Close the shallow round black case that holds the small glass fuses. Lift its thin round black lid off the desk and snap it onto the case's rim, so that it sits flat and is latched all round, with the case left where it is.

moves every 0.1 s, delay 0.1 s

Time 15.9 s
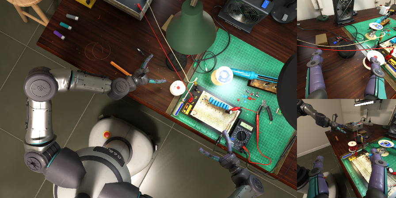C588 R555699225445526579582505556083t500450596i508549597m492549597e539652180 L509713287574548546550506413083t500550596i508451597m492451597e426670269

hold
hold
hold
hold
hold
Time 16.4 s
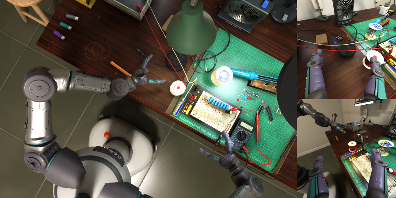C588 R555700225445526579582505556083t500450596i508549597m492549597e539652180 L509713287574549546550506413083t500550596i508451597m492451597e426670269

hold
hold
hold
hold
hold
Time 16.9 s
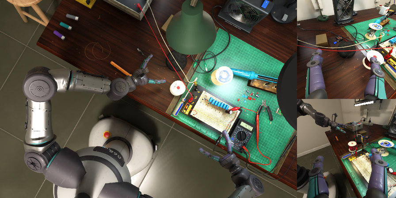C588 R555700225445526579582505556083t500450596i508549597m492549597e539652180 L509713287574549546550506413083t500550596i508451597m492451597e426670269

hold
hold
hold
hold
hold
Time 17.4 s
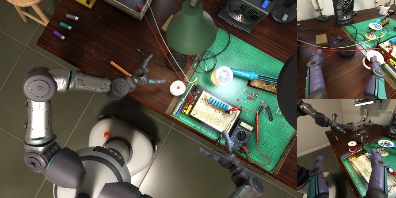C588 R555700225445526579582505556083t500450596i508549597m492549597e539652180 L509713287574549546550506413083t500550596i508451597m492451597e426670269

hold
hold
hold
hold
hold
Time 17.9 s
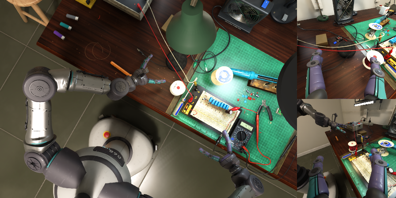C588 R555700225445526579582505556083t500450596i508549597m492549597e539652180 L509713287574549546550506413083t500550596i508451597m492451597e426670269

hold
hold
hold
hold
hold
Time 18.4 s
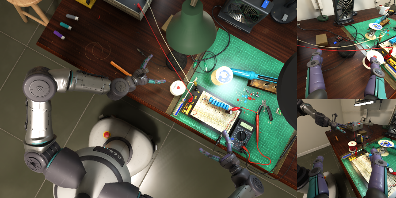C588 R555700225445526579582505556083t500450596i508549597m492549597e539652180 L509713287574549546550506413083t500550596i508451597m492451597e426670269

hold
hold
hold
hold
hold
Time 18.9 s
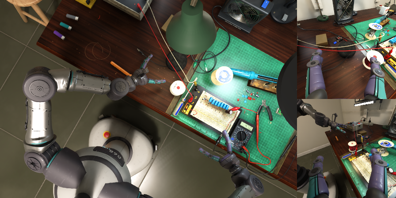C588 R555700225445526579582505556083t500450596i508549597m492549597e539652180 L509713287574549546550506413083t500550596i508451597m492451597e426670269

hold
hold
hold
hold
hold
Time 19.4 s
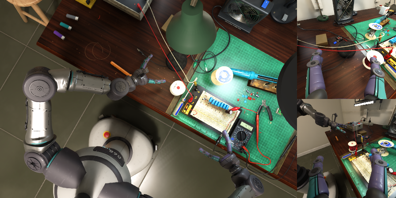C588 R555700225445526579582505556083t500450596i508549597m492549597e539652180 L509713287574549546550506413083t500550596i508451597m492451597e426670269

done
